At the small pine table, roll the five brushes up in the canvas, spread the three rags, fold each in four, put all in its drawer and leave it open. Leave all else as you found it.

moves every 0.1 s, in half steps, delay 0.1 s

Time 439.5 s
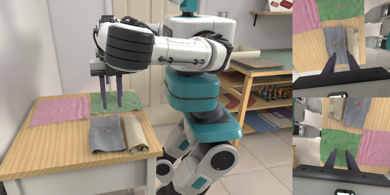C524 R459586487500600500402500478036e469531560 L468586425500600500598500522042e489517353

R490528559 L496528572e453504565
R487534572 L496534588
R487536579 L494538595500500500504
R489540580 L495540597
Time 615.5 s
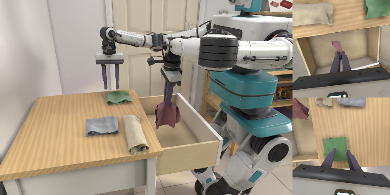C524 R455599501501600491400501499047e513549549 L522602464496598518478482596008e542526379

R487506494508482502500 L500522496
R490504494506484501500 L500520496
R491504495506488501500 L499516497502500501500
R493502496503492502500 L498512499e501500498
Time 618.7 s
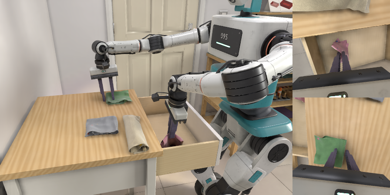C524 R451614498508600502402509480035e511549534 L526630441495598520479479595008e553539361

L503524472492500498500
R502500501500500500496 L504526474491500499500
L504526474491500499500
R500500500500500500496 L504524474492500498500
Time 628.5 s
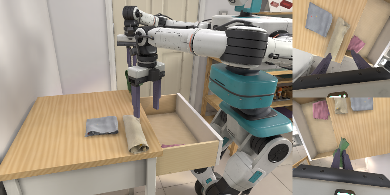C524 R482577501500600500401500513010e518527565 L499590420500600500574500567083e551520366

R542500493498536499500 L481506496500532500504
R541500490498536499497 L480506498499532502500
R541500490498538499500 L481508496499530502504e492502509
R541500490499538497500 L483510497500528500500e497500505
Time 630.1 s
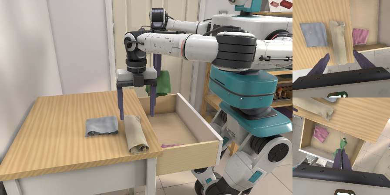C524 R512579493501600493460507592004e521527570 L490593418500600500598500522099e547523370

R517526491497520498506
R514528492497518498506
R510526495497514498500
R506526494497508498500
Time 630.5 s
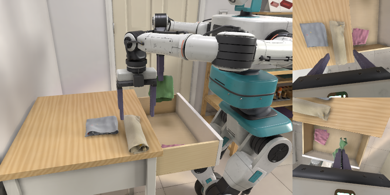C524 R516585491502600491474509596004e521529571 L490593418500600500598500522099e547523370

R503528495
R500530496496502500500e504510505
R500534496e505508508
R499536497496502500500
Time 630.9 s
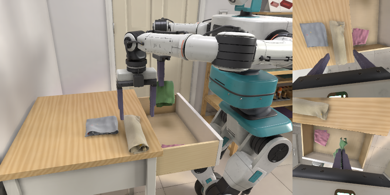C524 R516591490503599488477512597004e521532572 L490593418500600500598500522099e547523370

R499538497
R498540496496500500500
R499540495496500500500
R499538497
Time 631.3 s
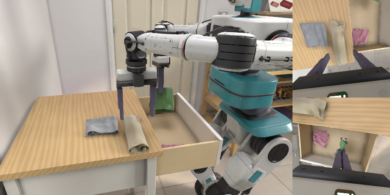C524 R516600489503599486478515596004e522536573 L490593418500600500598500522099e547523370

R499534497497502501500
R499530497
R500526500498500499500
R498518499498500499500
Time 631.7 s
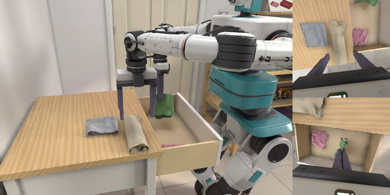C524 R516608488503599484479516596004e523540574 L490593418500600500598500522099e547523370

R498510499
R500504500
hold
hold
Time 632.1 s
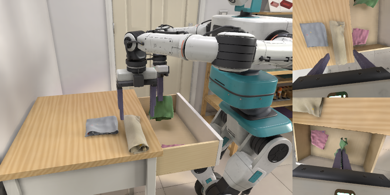C524 R516610488504599484479517596004e524541574 L490593418500600500598500522099e547523370

hold
R500510500497500498500
R501522498494500499500
R501534498493500500500
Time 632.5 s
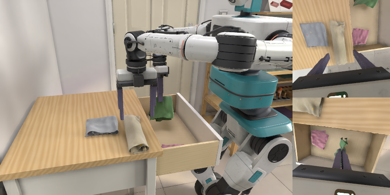C524 R516611488504598482479519596004e524541574 L490593418500600500598500522099e547523370

R501542498491500499500
R501544498490500497500
R498542499492500498500
R497534505496500500500
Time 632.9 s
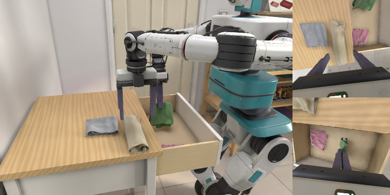C524 R516620488506597476479525595004e527546577 L490593418500600500598500522099e547523370

R495528511496500500500
R496524519
R495520523
R492516528
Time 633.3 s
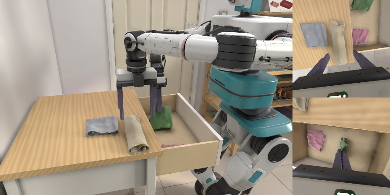C524 R515626490506596474479527594004e530548580 L490593418500600500598500522099e547523370

R491514534502500501500
R491514539503500502500
R491512541504500500500e516490517
R491512541506500501500e514488515
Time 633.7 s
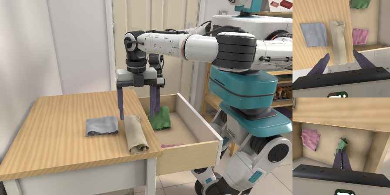C524 R513630499506597475479526594004e534548584 L490593418500600500598500522099e547523370

R491514539506500501500
R491516534506502501500
R491518530506502501500
R493520526508500502500
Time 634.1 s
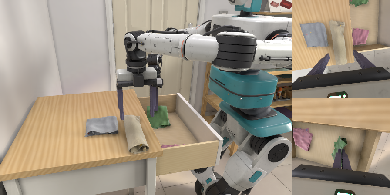C524 R511633507505598479479521595004e537546587 L490593418500600500598500522099e547523370

R494520525508500502500
R494522525508500502500
R494524525509500501500
R493526524511500502500
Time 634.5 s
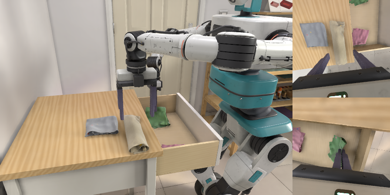C524 R510638512503599485479515597004e537547587 L490593418500600500598500522099e547523370

R493528524512500503500
R494528522512500503500
R496526519510500503500
R497522512506500501500
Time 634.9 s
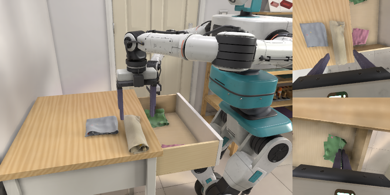C524 R509644517502600494478507597004e536549586 L490593418500600500598500522099e547523370

R498518508503500502500
R500516504502500501500
R499516502
R499512502
